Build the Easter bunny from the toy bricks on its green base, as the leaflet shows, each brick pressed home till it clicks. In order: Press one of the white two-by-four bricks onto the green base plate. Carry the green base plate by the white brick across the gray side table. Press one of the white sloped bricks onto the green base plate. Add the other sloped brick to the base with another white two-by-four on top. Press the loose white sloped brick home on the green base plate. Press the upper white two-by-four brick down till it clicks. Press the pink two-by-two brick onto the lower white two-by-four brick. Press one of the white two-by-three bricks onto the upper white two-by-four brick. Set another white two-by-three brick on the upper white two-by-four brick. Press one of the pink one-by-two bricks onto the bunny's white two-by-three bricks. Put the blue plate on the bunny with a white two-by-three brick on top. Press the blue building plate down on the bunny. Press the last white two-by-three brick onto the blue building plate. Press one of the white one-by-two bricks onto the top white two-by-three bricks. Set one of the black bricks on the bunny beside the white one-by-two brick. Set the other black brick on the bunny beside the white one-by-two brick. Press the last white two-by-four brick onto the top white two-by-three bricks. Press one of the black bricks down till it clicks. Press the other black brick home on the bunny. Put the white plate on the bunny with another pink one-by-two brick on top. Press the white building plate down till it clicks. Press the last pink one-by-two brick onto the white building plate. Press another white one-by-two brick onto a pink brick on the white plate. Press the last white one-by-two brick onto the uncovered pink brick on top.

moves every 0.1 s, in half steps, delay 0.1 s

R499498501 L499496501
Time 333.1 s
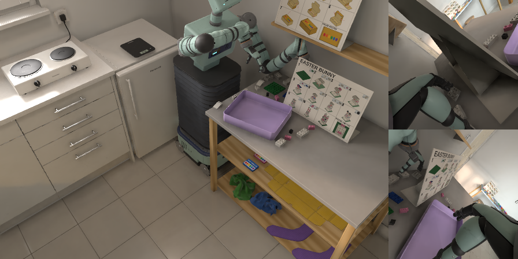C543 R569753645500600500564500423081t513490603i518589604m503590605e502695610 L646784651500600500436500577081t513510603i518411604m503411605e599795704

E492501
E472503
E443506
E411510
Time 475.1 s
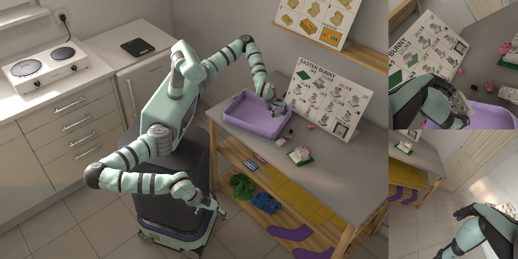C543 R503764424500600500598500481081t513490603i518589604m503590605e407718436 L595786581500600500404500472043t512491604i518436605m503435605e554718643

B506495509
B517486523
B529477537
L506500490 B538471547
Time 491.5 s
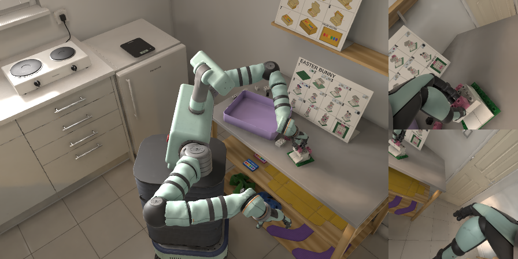C543 R557764412500600500600500507081t513490603i518589604m503590605e461718399 L613796533502600499410502457015t513478605i518451606m504451606e578724592

L499474502t500506499i500490499m500492499
L498468503t500504500i499492500
L496470502t500501500i499494500m500495500
L497478500t500497500
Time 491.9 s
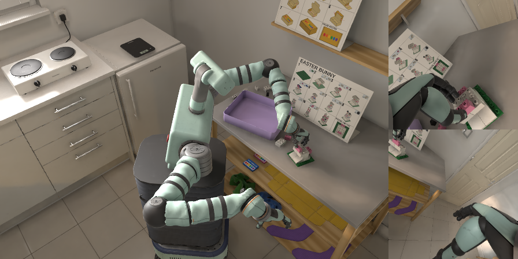C543 R557764412500600500600500507081t513490603i518589604m503590605e461718399 L613791533503600499410502457027t513482604i518443606m504444605e577721592

hold
L499496502
hold
hold
Le503526510
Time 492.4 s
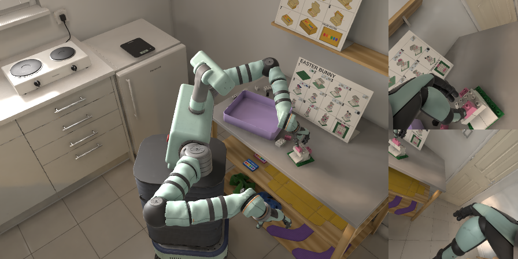C543 R557764412500600500600500507081t513490603i518589604m503590605e461718399 L613789533503600499410502457025t513479604i517442606m504443605e577720592

Le507562522
Le507586522
Le503596517
Le498598510
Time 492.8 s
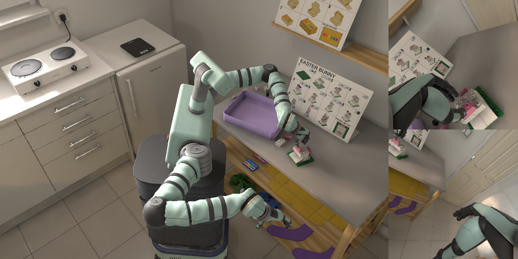C543 R557764412500600500600500507081t513490603i518589604m503590605e461718399 L613789533502600499410502457025t513479604i517442606m504443605e578731596

Le493600503
Le489600495
Le483600486
Le479592478
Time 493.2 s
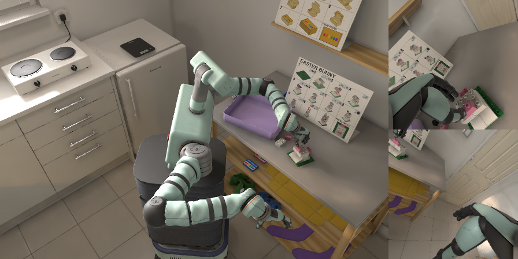C543 R557764412500600500600500507081t513490603i518589604m503590605e461718399 L613789533502600499410501457025t513479604i517442606m504443605e577752597

hold
Le493522493
hold
hold
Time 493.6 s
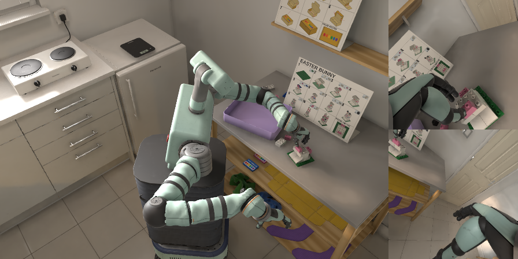C543 R557764412500600500600500507081t513490603i518589604m503590605e461718399 L613789533502600499410502457025t513479604i517442606m504443605e574764594

L494498515500502500500t500502501i500498500m500498500e499496519
L490498535500506500500t500508501i500493500m500492500e496486544
L483498562500512500500t500513500i500487500m500487500e487480574
L478498587499518502500t500515500i500485500m500485500e466492596
